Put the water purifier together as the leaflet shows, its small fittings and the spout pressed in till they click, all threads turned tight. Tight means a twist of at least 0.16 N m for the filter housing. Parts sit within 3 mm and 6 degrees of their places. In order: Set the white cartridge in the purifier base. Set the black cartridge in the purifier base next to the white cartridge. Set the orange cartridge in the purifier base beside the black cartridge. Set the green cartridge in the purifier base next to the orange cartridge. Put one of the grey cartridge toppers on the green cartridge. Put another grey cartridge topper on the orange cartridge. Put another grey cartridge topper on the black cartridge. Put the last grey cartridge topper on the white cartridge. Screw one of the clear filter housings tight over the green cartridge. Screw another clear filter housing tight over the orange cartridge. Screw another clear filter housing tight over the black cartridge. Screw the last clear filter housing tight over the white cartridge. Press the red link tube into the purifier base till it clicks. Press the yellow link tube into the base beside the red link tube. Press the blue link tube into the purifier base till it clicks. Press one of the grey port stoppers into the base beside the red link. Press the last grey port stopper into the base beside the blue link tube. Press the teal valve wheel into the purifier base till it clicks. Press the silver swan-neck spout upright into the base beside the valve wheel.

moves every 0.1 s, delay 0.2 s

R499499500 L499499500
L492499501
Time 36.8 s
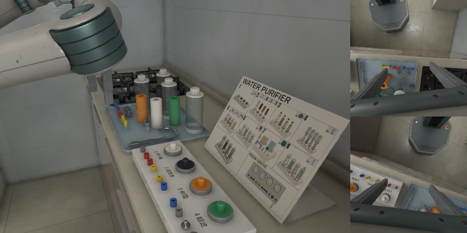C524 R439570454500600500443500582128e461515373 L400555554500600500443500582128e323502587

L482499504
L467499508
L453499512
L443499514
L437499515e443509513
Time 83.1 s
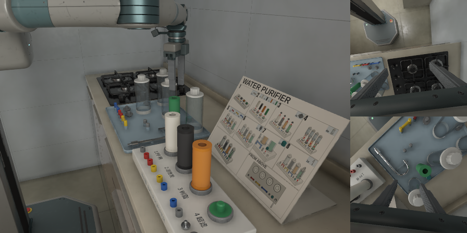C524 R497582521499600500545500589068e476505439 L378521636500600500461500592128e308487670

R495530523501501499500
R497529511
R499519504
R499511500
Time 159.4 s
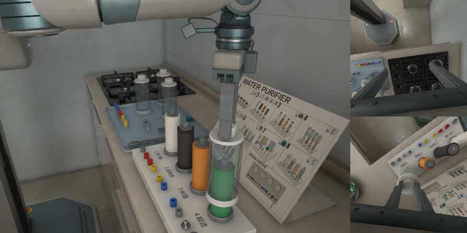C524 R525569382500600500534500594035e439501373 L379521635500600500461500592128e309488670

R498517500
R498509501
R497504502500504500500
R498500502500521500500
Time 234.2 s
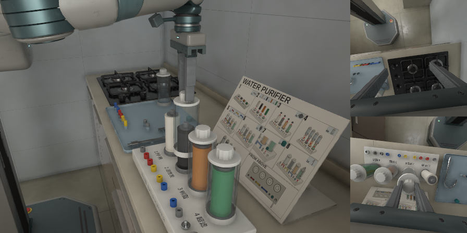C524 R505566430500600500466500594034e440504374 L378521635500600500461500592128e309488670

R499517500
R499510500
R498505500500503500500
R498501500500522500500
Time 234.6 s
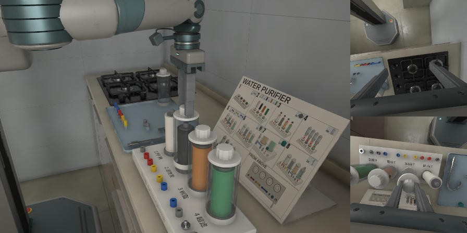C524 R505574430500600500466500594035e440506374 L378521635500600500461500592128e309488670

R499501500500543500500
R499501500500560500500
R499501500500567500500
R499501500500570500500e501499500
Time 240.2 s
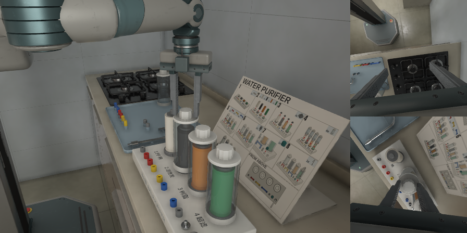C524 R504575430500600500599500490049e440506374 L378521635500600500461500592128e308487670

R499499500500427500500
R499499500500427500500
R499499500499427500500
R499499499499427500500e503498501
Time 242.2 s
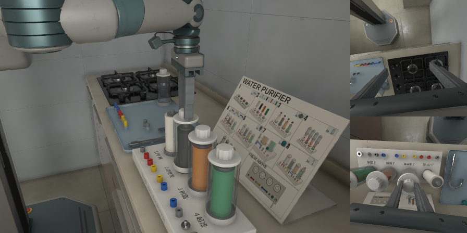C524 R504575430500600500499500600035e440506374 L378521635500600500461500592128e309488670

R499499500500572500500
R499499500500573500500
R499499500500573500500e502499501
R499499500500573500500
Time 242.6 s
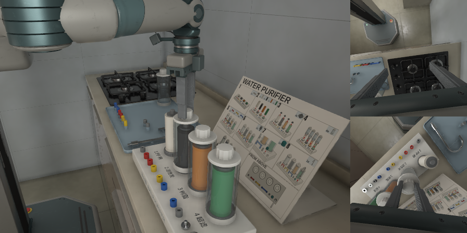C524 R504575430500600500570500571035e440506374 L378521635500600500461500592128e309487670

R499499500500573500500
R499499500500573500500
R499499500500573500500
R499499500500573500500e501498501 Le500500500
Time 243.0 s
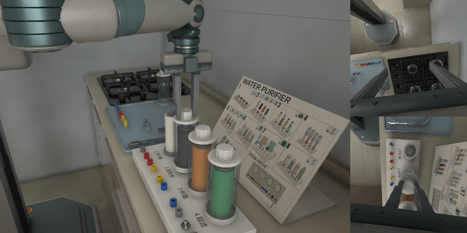C524 R504575430500600500600500509035e440506374 L378521635500600500461500592128e308487670

R499499500500573500500
R499499500500573500500
R499499500500573499500
R499499500500573499500
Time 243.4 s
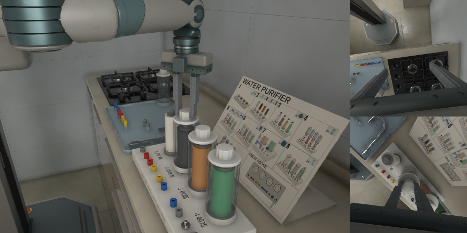C524 R504576430500600500569500428035e440506374 L378521635500600500461500592128e308487670

R499499500500573499500
R499499500500573499500e502499501
R499499500500573499500 Le503503501
R499499500500573500500
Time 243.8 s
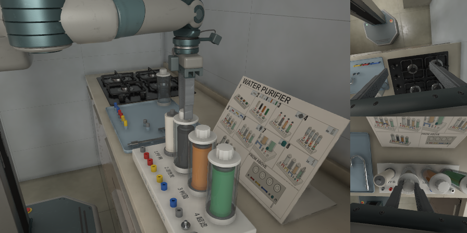C524 R504576430500600500507500400035e440507374 L378521635500600500461500592128e308487670

R499499500500573500500e501500500
R499499500500573500500
R499499500500573500500
R499499500500573500500
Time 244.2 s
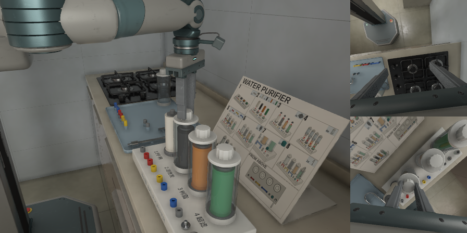C524 R504576430500600500433500426035e440506374 L379521635500600500461500592128e309488670

R499499500500573500500e502499501
R499499500500573500500
R499499500500569500500
R499499500500551500500
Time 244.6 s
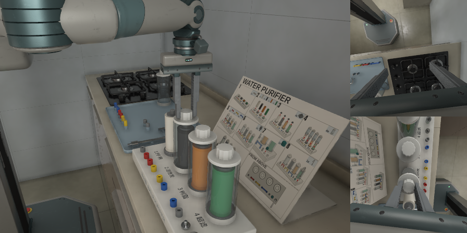C524 R504576430500600500400500496035e440506374 L378521635500600500461500592128e309488670

hold
R499499500500512500500
hold
hold
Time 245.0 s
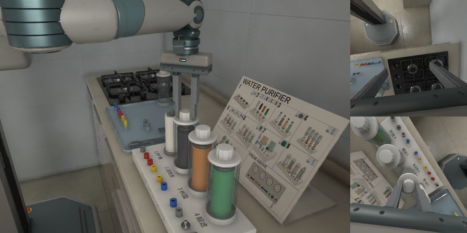C524 R504576430500600500408500539035e440507374 L378521635500600500461500592128e309488670

hold
hold
R499499500500500500515
hold
hold
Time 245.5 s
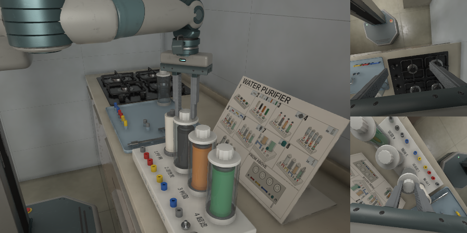C524 R505576430500600500408500540050e440507374 L378521635500600500461500592128e309488670

hold
R498499500500488500500
R498499500500467500500
R498499500500447500500e502498501 Le500500500
R499499499500434500500
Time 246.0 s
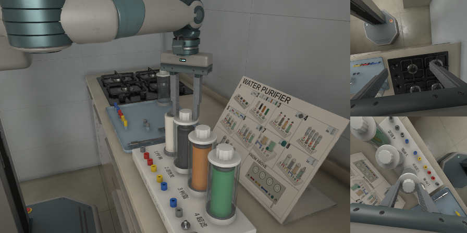C524 R504576430500600500406500535050e440507374 L378521635500600500461500592128e309488670

R499499499500429500500
R499499500500428500500
R499499500500427500500
R499499500500427499500e502499501
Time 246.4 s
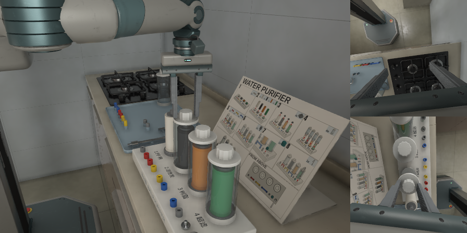C524 R504576430500600500406500467050e440506374 L378521635500600500461500592128e309487670

R499499500500427499500
R499499500500427500500
R499499500500427500500
R499499500500427500500
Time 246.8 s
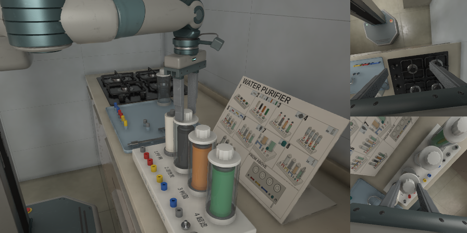C524 R504576430500600500458500409050e440506374 L378521635500600500461500592128e308487670

R499499500500427500500e502499500
R499499499500427500500
R499499499500427500500
R499499500500427500500
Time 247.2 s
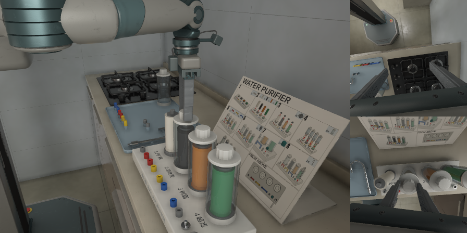C524 R504576430500600500536500407050e440506374 L378521635500600500461500592128e308487670

R499499500500427500500
R499499500500427500500e502498501 Le501500500
R499499500500427500500
R499499500500427500500
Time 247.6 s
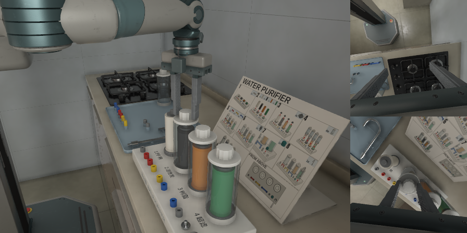C524 R504576430500600500596500470050e440507374 L378521635500600500461500592128e308487670

R499498500500427500500
R499499500500427500500
R499499499500427500500
R499499499500427500500e502499501
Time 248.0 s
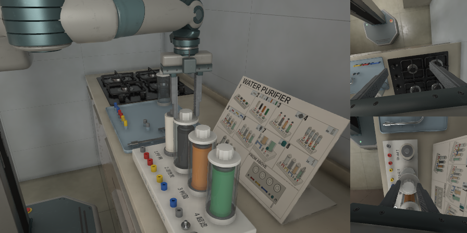C524 R504576430500600500588500548050e440506374 L378521635500600500461500592128e308487670

R499499499500427500500 Le503503501
R499499500500427500500
R499499500499427500500e502499501
R499499500499427500500
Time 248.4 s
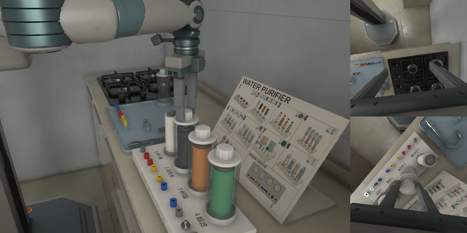C524 R504576430500600500527500596050e440507374 L378521635500600500461500592128e309488670

R499499500500439500500
R498499500500461500500
R499499500500481500500
hold
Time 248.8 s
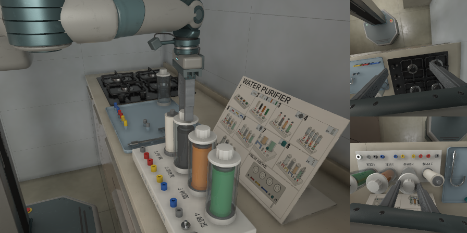C524 R505576430500600500463500593050e440506374 L378521635500600500461500592128e309488670

R499499500500498500460
R499499500500499500460
R499499500500500500460
R499499500500500500490
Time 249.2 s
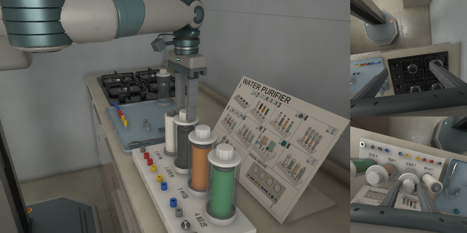C524 R504576430500600500454500589035e440506374 L378521635500600500461500592128e309488670

R499499500500512500490
R499499500500533500490
R499499500500554500500
R499499500500566500500e501498501 Le501500500
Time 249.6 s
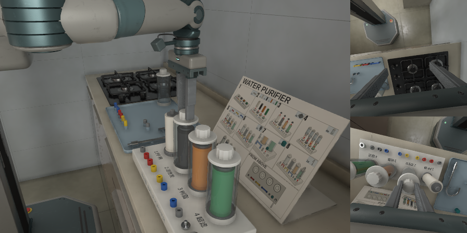C524 R504576430500600500471500596035e440506374 L378521635500600500461500592128e309488670

R499499500500571500500
R499499500500572500500
R499499500500573500500
R499499500500573499500
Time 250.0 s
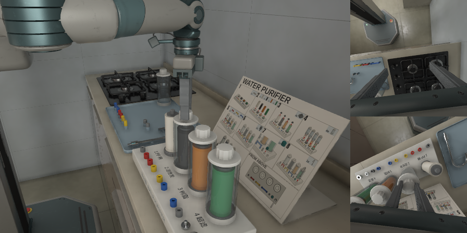C524 R504576430500600500536500593035e440506374 L378521635500600500461500592128e309488670

R499499500500573499500
R499499500500573500500e502499501
R499499500500573500500
R499499500500573500500
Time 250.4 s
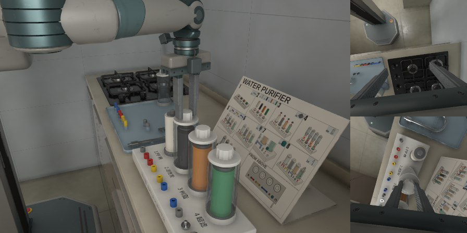C524 R504576430500600500596500529035e440507374 L379521635500600500461500592128e309488670

R499499500500573500500
R499499500500573500500
R499499500500573500500e501498501 Le500500500
R499499500500573500500
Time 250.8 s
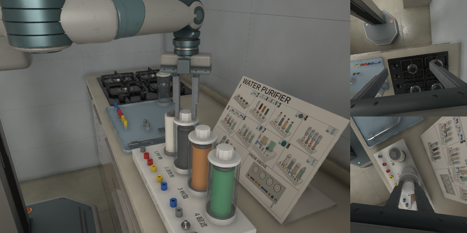C524 R504576430500600500592500461035e440507374 L378521635500600500461500592128e309487670

R499499500500573500500
R499499500500573500500
R499499500500573500500
R499499500500573500500
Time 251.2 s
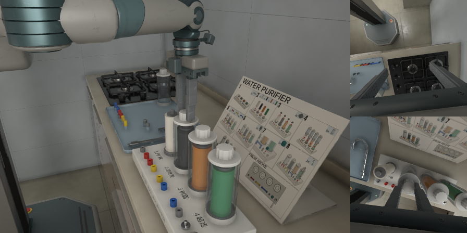C524 R504577430500600500536500407035e440506374 L378521635500600500461500592128e309487670

R499499500500573500500e502499501
R499499500500573500500
R499499500500573500500
R499499500500573500500
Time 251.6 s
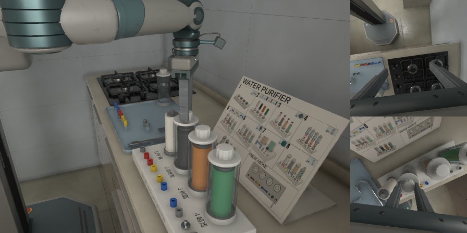C524 R504577430500600500449500414035e440507374 L378521635500600500461500592128e308487670

R499499500500573500500
R499499500500573500500e502499501
R499499500500573500500
R499499500500573500500
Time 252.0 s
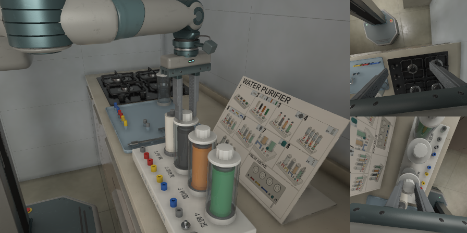C524 R504577430500600500406500467035e440507374 L378521635500600500461500592128e308487670

R499499500500561500500
R499499500500540500500
hold
hold
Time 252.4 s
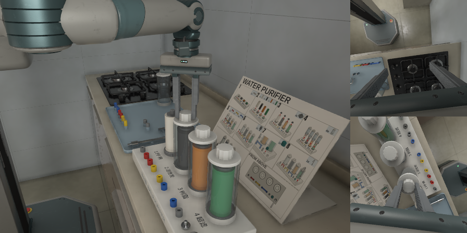C524 R504577430500600500406500534035e440507374 L378521635500600500461500592128e308487670

hold
hold
R499499500500500500514
hold
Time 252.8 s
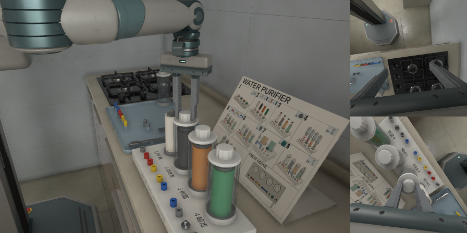C524 R504577430500600500408500540035e440507374 L378521635500600500461500592128e308487670

hold
hold
R498499500500496500500
R498499500500478500500
R499499500500457500500e502498500
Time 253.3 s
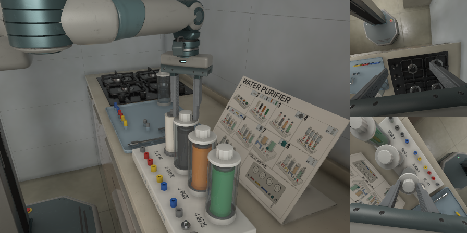C524 R505577430500600500408500540049e440507374 L378521635500600500461500592128e308487670

R499499499500440500500
R499499499500432500500
R499499500500430500500
R499499500500429500500
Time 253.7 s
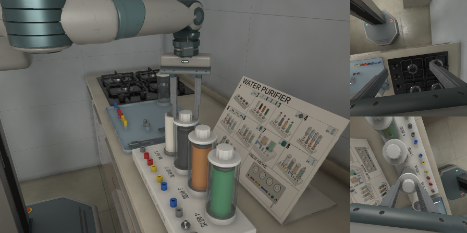C524 R504577430500600500400500496049e440507374 L378521635500600500461500592128e308487670

R499499500500429500500e502499501
R499499500500428500500
R499499500500428500500
R499499500500428500500
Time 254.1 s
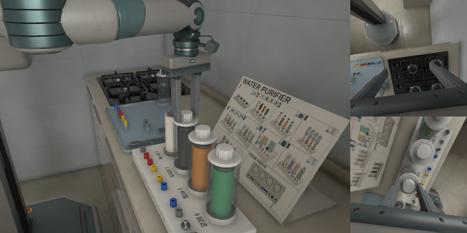C524 R504577430500600500439500421049e440507374 L378521635500600500461500592128e308487670

R499499499500428500500
R499499500500428500500e501499500
R499499500500428500500
R499499500500428500500
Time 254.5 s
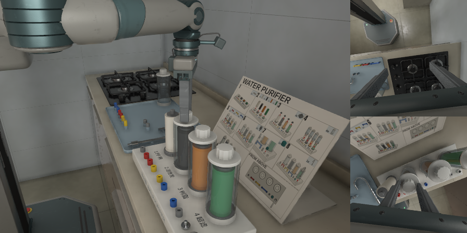C524 R504577430500600500514500401049e441507374 L378521635500600500461500592128e308487670

R498499500500429500500
R499499500500429500500
R499499500500429500500e501498501 Le500500500
R499499500500428500500 Le503504501
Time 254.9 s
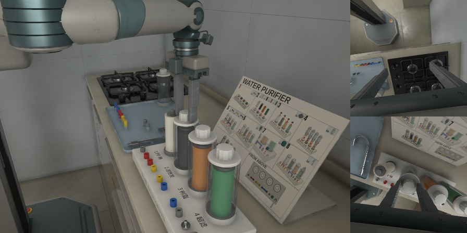C524 R504577430500600500573500432049e440507374 L378521635500600500461500592128e308487670

R499499500500428500500
R499499499500428500500
R499499499500428501500
R499499499500428501500
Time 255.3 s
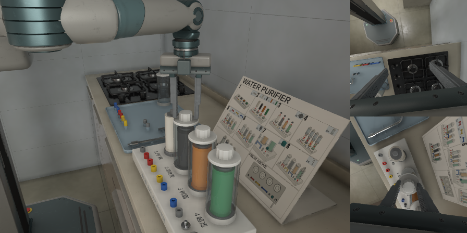C524 R504577431501600500599499514049e440506374 L378521635500600500461500592128e309488670

R499499500500428500500
R499499500500432500500e502499501
R498499500500450500500
hold
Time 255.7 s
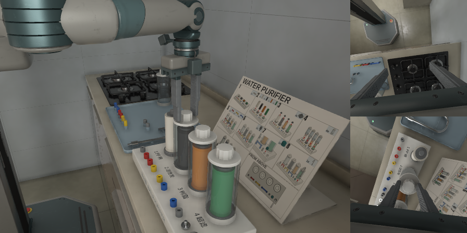C524 R505577430500600500561500580049e440507374 L378521635500600500461500592128e309488670

R499499500
R499499500500496500460
R499499500500499500460
R499499500500500500465
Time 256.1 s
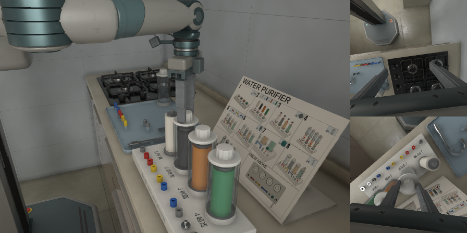C524 R504577430500600500539500592035e440506374 L378521635500600500461500592128e309488670

hold
R499499500500504500500
R499499500500521500500
R499499500500540500500
R499499500500556499500
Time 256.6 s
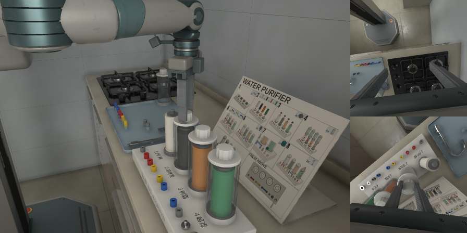C524 R504577430500600500541500591035e440506374 L378521635500600500461500592128e309488670

R499499500500563499500
R499499500500566499500e501498501 Le501500500
R499499500500567500500
R499499500500568500500
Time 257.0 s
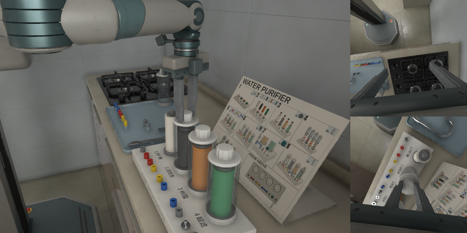C524 R504577430500600500584500554035e440507374 L379521635500600500461500592128e309488670

R499499500500568500500
R499499500500568500500
R499499499500567500500
R499499500500567500500e502499501
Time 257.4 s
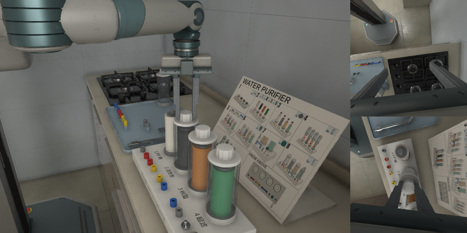C524 R504577430500600500596500474035e440507374 L378521635500600500461500592128e309488670

R499499500500564500500
R498499500500547500500
hold
R498499500500512500500
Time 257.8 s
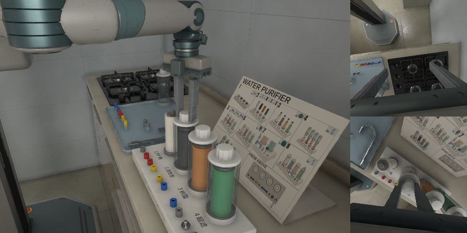C524 R505577430500600500563500423035e440507374 L378521635500600500461500592128e309488670

hold
hold
hold
hold
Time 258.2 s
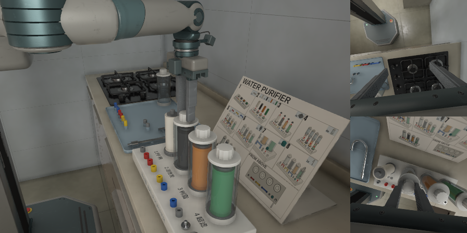C524 R505577430500600500552500415035e440507374 L379521635500600500461500592128e309488670

R498499500500503500514
hold
hold
hold
hold
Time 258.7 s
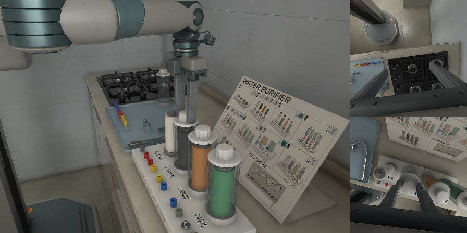C524 R504577430500600500550500414049e440507374 L378521635500600500461500592128e309488670

hold
R499488500
R499476501500499500500
R498464506500497500500
R497459513500494500505
